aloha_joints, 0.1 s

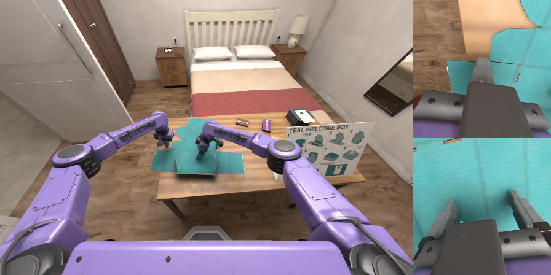R joints 73 5 78 52 -63 -64 -28, 574 46 19, 2 34 -94, 100 -4 0, 94. L joints 74 33 87 65 -73 -89 53, 597 235 41, -1 4 -100, -14 -99 -4, 0. Torso joints 787. Base. Head 0 52. Camera 122 0 716, 62 0 -79, 0 -100 0
[1.285, 0.576, 1.516, 1.136, -1.276, -1.559, 0.918, 0.00, 1.283, 0.088, 1.359, 0.905, -1.095, -1.111, -0.489, 1.00, 0.787, 0.000, 0.000, 0.000, -0.001, 0.907]

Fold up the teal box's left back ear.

[1.276, 0.491, 1.506, 0.975, -1.275, -1.531, 0.933, 0.00, 1.263, 0.073, 1.355, 0.877, -1.102, -1.098, -0.507, 1.00, 0.786, 0.000, 0.000, 0.000, 0.001, 0.907]
